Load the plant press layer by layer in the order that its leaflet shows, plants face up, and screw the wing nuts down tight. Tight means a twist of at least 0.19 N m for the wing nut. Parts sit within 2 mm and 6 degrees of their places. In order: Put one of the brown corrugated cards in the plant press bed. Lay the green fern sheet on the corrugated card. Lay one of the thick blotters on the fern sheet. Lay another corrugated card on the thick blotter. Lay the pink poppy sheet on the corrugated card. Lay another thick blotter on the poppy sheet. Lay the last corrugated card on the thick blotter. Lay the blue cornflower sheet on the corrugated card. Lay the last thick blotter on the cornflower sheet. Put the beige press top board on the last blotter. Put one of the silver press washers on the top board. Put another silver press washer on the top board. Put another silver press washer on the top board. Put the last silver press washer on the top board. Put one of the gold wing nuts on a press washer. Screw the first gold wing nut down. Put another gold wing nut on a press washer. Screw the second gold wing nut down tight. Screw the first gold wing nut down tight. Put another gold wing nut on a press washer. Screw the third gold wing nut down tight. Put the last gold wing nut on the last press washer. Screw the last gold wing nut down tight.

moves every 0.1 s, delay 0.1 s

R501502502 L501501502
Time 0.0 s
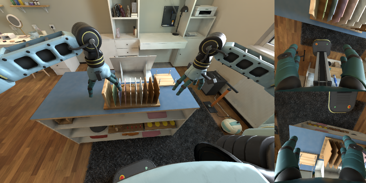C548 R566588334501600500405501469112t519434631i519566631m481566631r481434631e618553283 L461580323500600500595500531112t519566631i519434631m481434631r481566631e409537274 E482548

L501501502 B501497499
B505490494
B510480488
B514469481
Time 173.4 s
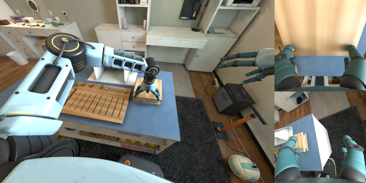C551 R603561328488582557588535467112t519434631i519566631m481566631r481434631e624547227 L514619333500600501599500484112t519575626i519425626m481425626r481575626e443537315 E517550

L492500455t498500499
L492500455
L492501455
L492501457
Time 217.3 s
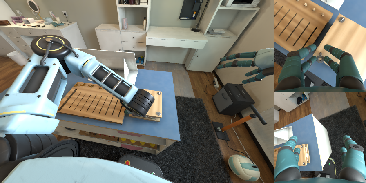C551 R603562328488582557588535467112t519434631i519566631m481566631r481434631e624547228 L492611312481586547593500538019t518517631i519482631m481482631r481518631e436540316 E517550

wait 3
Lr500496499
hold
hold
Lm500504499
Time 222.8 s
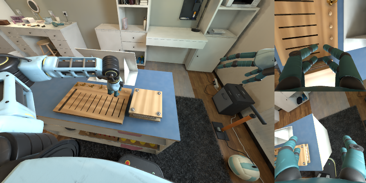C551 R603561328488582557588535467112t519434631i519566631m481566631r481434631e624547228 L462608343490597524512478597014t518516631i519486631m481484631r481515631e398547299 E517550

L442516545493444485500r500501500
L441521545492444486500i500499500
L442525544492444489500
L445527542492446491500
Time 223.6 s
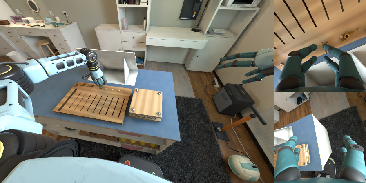C551 R603561328488582557588535467112t519434631i519566631m481566631r481434631e624547227 L430621367500600500417500555016t518516631i519484631m481484631r481516631e397553299 E517550

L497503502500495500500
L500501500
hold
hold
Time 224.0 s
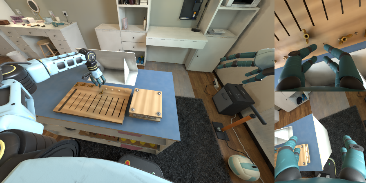C551 R603561328488582557588535467112t519434631i519566631m481566631r481434631e624547228 L429622368500600500414500551016t518516631i519484631m481484631r481516631e397554299 E517550

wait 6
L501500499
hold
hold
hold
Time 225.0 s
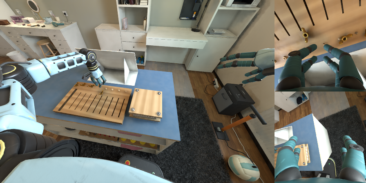C551 R603561328488582557588535467112t519434631i519566631m481566631r481434631e624547228 L429622368500600500414500552016t518516631i519484631m481484631r481516631e397554300 E517550

L503494493500498500500
L506489485500495500500
L509490472500491500500
L510496461500489500500
L509504461500489500500
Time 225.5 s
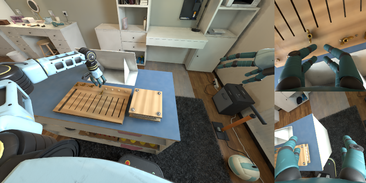C551 R603561328488582557588535467112t519434631i519566631m481566631r481434631e624547228 L431619363500600500411500546016t518516631i519484631m481484631r481516631e393553295 E517550

L507509469500491500500
L504509481
hold
hold
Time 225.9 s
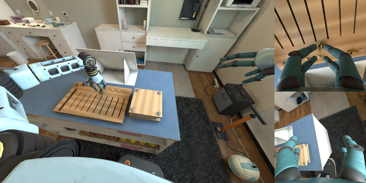C551 R603561328488582557588535467112t519434631i519566631m481566631r481434631e624547228 L433621354500600501407499538016t518516631i519484631m481484631r481516631e390554292 E517550

hold
hold
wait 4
L499506500
L498511500e503498502
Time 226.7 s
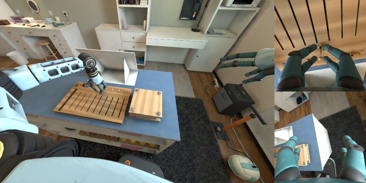C551 R603561328488582557588535467112t519434631i519566631m481566631r481434631e624547228 L433622354500600500407500538016t518516631i519484631m481484631r481516631e390554292 E517550

L498517500499500500500
L498519500
L499517500
L499513499t500494500i500505500m500505500r500495500
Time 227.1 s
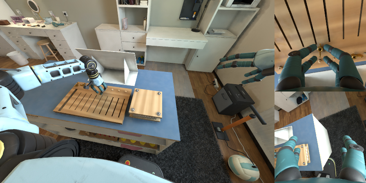C551 R603562328488582557588535467112t519434631i519566631m481566631r481434631e624547228 L433627354500600499407500538016t518516631i519484631m481484631r481516631e391555293 E517550

L500508499
Lt500494500i500505500m500505500r500495500
Lt500494500i500505500m500505500r500495500
Lt500494500i500505500m500505500r500495500
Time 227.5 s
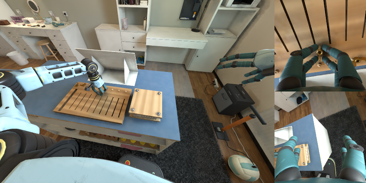C551 R603562328488582557588535467112t519434631i519566631m481566631r481434631e624547228 L433630354500600499407500538005t518510631i519489631m481489631r481511631e391555293 E517550

Li500505500m500505500r500495500
Lt500498499i500502499m500501499r500499499
Lt500486492i500519489m500518490r500482490
Lt500476484i500535475m500534476r500467476
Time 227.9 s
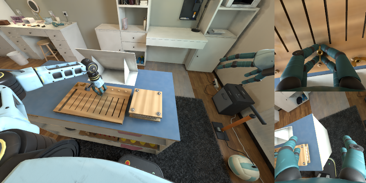C551 R603562328488582557588535467112t519434631i519566631m481566631r481434631e624547228 L433630354500600499407500538000t518507632i519490632m481491631r481509631e391555293 E517550

Lt500469477i500543462m500542463r500459464
Lt500471479i500542463m500541465r500460466
hold
Li500542463
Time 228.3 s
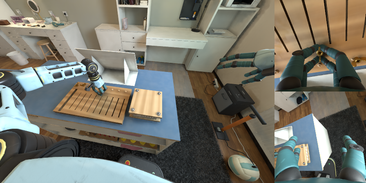C551 R603562328488582557588535467112t519434631i519566631m481566631r481434631e624547228 L433630354500600499407500538000t518505630i519492631m481493630r481506630e391555293 E517550

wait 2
L500497499
L500492499
L500484499
L503478499
L516475499
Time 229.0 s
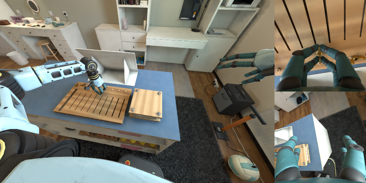C551 R603562328488582557588535467112t519434631i519566631m481566631r481434631e624547228 L433626354500600499407500538000t518505630i519492631m481493630r481506630e391555292 E517550

L532474499500501500500
L554477498e522490523
L570479497500502500500e532486530
L579481497500503500500
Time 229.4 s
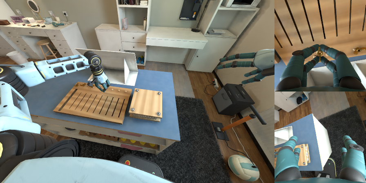C551 R603562328488582557588535467112t519434631i519566631m481566631r481434631e625547228 L447617354500600500408500539000t518505630i519492631m481493630r481506630e396552298 E517550

L583483496500504499500
L584484496500507499500
L585486495500509499500
L585488494500512499500
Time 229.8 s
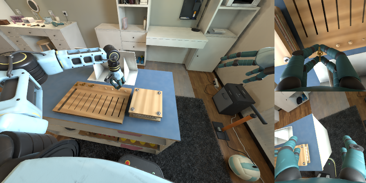C551 R603560328488582557588535467112t519434631i519566631m481566631r481434631e624547228 L474611353499600499410500545000t518505630i519492631m481493630r481506630e412547309 E517550

L585491494501514499500
L586495493501516499500
L586498493501517499500
L586500493501517499500
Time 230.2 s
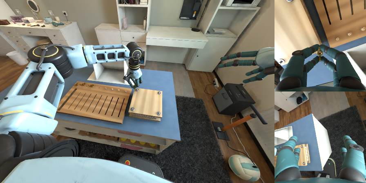C551 R603561328488582557588535467112t519434631i519566631m481566631r481434631e624547228 L501608352499600500419500558000t518505630i519492631m481493630r481506630e434546316 E517550

L585502493501518498500
L584502493501518498500
L578503493501517498500
L563502493501513499500
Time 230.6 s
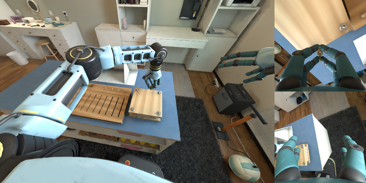C551 R603561328488582557588535467112t519434631i519566631m481566631r481434631e624547228 L528608350499600499432500573000t518505630i519492631m481493630r481506630e460549315 E517550

L546502495501510499500
L525502497
hold
hold
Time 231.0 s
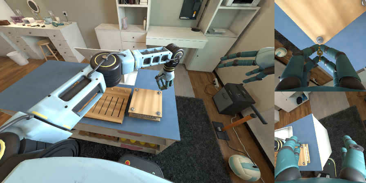C551 R602561328488582557588535467112t519434631i519566631m481566631r481434631e623547228 L540609349500600500438500579000t518505630i519492631m481493630r481506630e473551311 E517550

Lt500472480i500543462m500541464r500461467
L499501499
hold
hold
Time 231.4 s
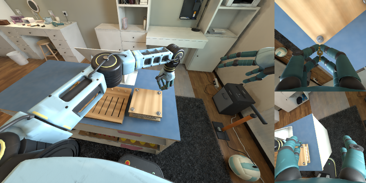C551 R602561328488582557588535467112t519434631i519566631m481566631r481434631e624547228 L540609349500600500438500579000t518505630i519492631m481493630r481506630e473551311 E517550

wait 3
L498500499
L497500500
hold
hold
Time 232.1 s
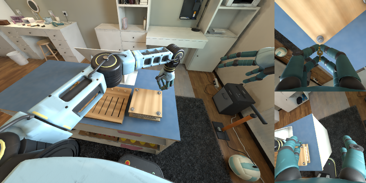C551 R602561328488582557588535467112t519434631i519566631m481566631r481434631e624547228 L540609349500600500438500579000t518505630i519492631m481493630r481506630e473551311 E517550

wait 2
L496501497
L492503494
L487505490
L483506488
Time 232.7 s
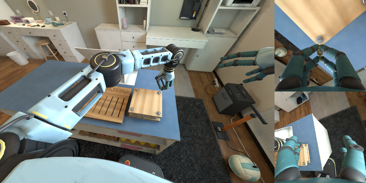C551 R602561328488582557588535467112t519434631i519566631m481566631r481434631e624547228 L539609348500600500438500579000t518505630i519492631m481493630r481506630e470550312 E517550

L483507488e479494508
L486507491
L491506494
L495505497500501500500
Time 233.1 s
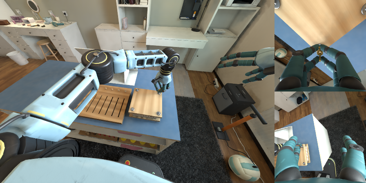C551 R603561328488582557588535467112t519434631i519566631m481566631r481434631e624547228 L534612345500600501438500579000t518505630i519492631m481493630r481506630e464550315 E517550

L497504497500508500500
L497504497500515500500
L498503497499522500500
L500503498499524500500
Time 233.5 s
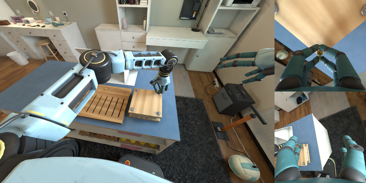C551 R603561328488582557588535467112t519434631i519566631m481566631r481434631e624547228 L534613344500600500449500586000t518505630i519492631m481493630r481506630e463550315 E517550

L502502500500525500500t500472481i500543461r500461468
L502502501500525500500
L501502503500525500500
L498502503500525500500
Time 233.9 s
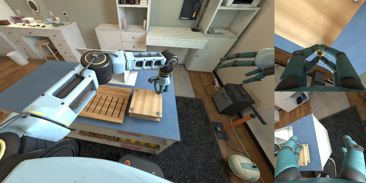C551 R603561328488582557588535467112t519434631i519566631m481566631r481434631e624547228 L535614345500600500471500596000t518505630i519492631m481493630r481506630e464551315 E517550

L496501502500525499500
L494500500501525499500
L494500499501524499500
L495501498501524500500
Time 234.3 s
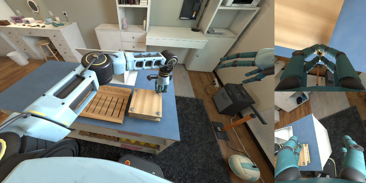C551 R602561328488582557588535467112t519434631i519566631m481566631r481434631e623547228 L534614345501600500499500600000t518505630i519492631m481493630r481506630e463552315 E517550

L497501498500523500500
L498502499500521501500
L498503499500517501500
L498503499500513501500
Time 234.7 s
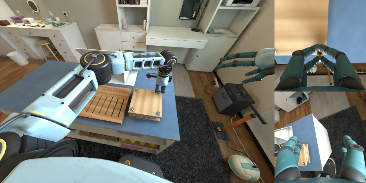C551 R602561328488582557588535467112t519434631i519566631m481566631r481434631e623547228 L534614345501600500524500597000t518505630i519492631m481493630r481506630e463552315 E517550

hold
hold
L497502500
hold
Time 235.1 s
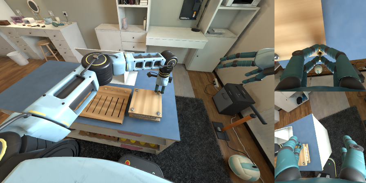C551 R602561328488582557588535467112t519434631i519566631m481566631r481434631e624547228 L534614345500600499533500594000t518505630i519492631m481493630r481506630e463552315 E517550

hold
L497503499
L497505499500501500500
L497505500500510500500
L497503500500521500500
